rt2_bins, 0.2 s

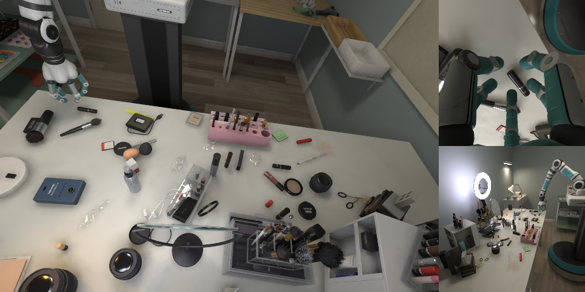R 473 -179 66, 0 -7 -100, 0 100 -7, 48, tips 0 -32 146, 30 -10 146, 19 26 147, -19 26 147, -30 -10 146. Base. Camera 1072 357 661, -60 8 -80, -6 99 14

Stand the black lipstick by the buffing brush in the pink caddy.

0 137 129 112 128 128 125 177 128 128 128 128 128 128 128 128 128 128 128 128 128 128 128 128 128 128
